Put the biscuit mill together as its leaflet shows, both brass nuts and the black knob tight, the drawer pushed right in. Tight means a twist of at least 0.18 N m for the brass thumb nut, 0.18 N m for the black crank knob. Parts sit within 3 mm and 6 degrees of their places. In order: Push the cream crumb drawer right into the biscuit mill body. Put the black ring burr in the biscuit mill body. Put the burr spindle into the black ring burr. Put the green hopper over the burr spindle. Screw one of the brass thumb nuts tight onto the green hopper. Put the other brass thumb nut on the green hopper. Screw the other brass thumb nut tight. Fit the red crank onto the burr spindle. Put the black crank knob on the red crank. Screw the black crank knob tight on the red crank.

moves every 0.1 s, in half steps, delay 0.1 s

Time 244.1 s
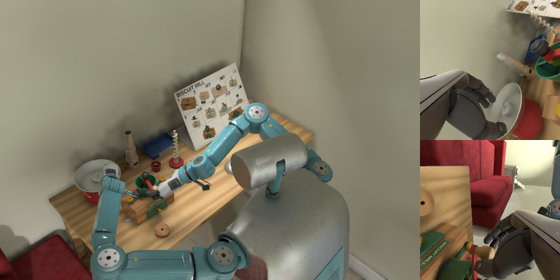C541 R456775496442564550435500424031t515524625i521570626m504570625e548724541 L412770500468590530513536408040t515481624i521426625m504426625e439736391

Rt500506500i500494500m500495500
Rt500506500i500494500m500495500
Rt500503500m500495500
Rt500500499i500499499m500495500
Rt500506498i500496498m500499499
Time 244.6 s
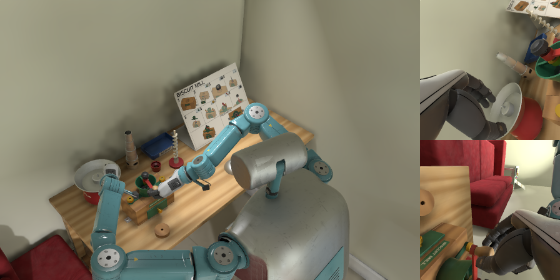C541 R456775496441564550435500424019t515529625i521563626m505563626e548724541 L412770500468590530513536408040t515481624i521426625m504426625e439736391

Rt501512497i500493498m500499499
Rt501517496i499491498m500498499
Ri499490498m500496499
Ri499490497m500496498
Rm500495498
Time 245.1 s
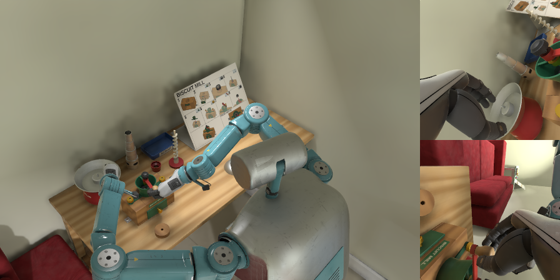C541 R456775496442564550435500424017t515531625i521563626m504563626e548724541 L412770500468590530513536408040t515481624i521426625m504426625e439736391

Rt502514496
Rm500496498
L501498502t500499500i500501500m500501500
R502498504 L506492503499502498500
R507496510 L513482507498502496500
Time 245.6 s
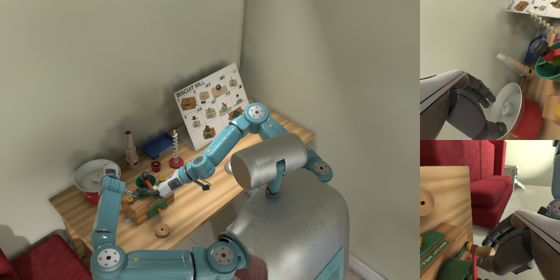C541 R456775496442564550435500424017t515531625i521562626m504563625e548724541 L412770500468590530513536408040t515480624i521426625m504426625e439736391

R514494518500496500500 L524470512492502493500
R520496526500490500500 L538462521486504487500
R524498533499478498500e545484530 L554458530481506481500
R524500537501468497500e551474528 L570460538474508477500
R521500539500460500500e550458519 L578474540473510474500
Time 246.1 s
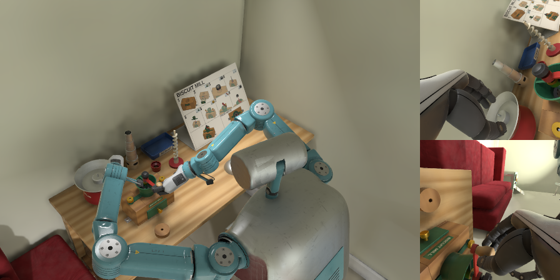C541 R461775501437565542445500417017t514531625i521562625m504563625e557720547 L422762505480596520513523404038t515480624i521427625m504427625e440728402

R518502538500454500500e538422487 L579490542475510475500
R513500541498454501500e516392449 L566504535480506479500
R507494544499456503500e496408437 L552512527483504484500
R504494546501456502500e484456457 L537512519490504489500
R503500544502454499500e482500487 L526514516495502496500
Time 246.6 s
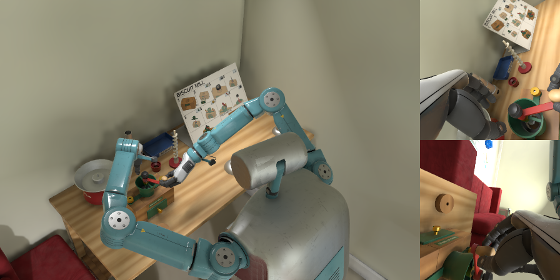C541 R464774510424563513483499402017t514531625i521562625m504563625e561702539 L441761513499600502509502400038t515480624i521427625m504427625e443723417

R502502538501462497500e484520504 L514510509499500498500
R501502527501474497500e485522506
R499502514502486499500e490514503
L500500500
Rt504515495
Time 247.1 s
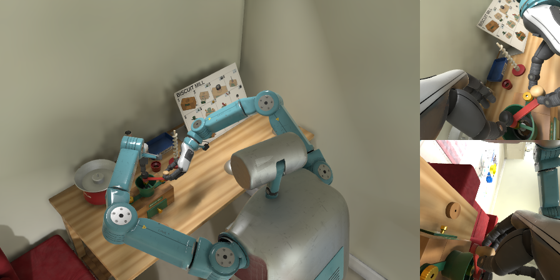C541 R465774516424564494508500400017t514531625i521562625m504563625e558706540 L443763514500600501508500400038t515480624i521427625m504427625e443724418

R500500500
hold
L500502500
L500506500t500494499i500504499m500502499
L498514501t500498500i500502500m500502500
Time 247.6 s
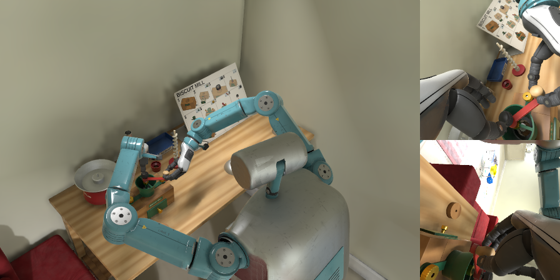C541 R465774516424564494508500400016t515531624i521562625m504563625e558706540 L444763514500600501508501400038t515480624i521427625m504427625e443724418

L498524501t500494499i500504499
L500532500497500499500t500502501i500499501m500500501
L500534500t500498500i500501500m500501500
L500530500t500502501i500499501
L500524500t500501500e499502498
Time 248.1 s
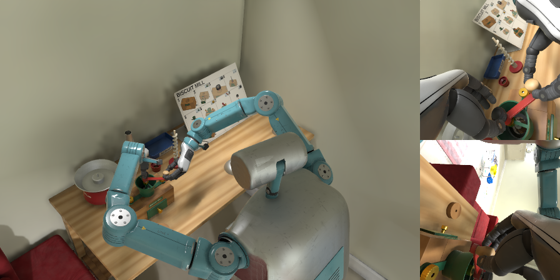C541 R465774516424564494508500400016t515531624i521562625m504563625e558706540 L443770514500600499508499400032t515476624i521430625m504429625e442727419

L504516503t500497500i500504500m500504500
L511506508t500496499i500503499m500501500
L511502512t500499500i500502500
L489500513t500499500i500501500m500501500
L465500507t501490498i499506499m500504499
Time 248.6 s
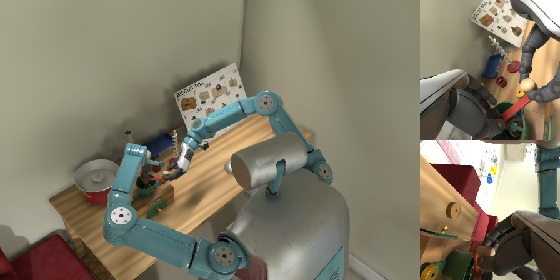C541 R465774516424564494508500400016t515531624i521562625m504563625e558706540 L445773516500600499508499400030t515476624i521432625m504431625e442727420

L460500489t500479495i499512497m501507498
L474500476t500473492i499514496m501507498
L507500474t500480494i500509497m500504499
L536500479t501497500i500505499
L556502495t501506502i501503499m500498501
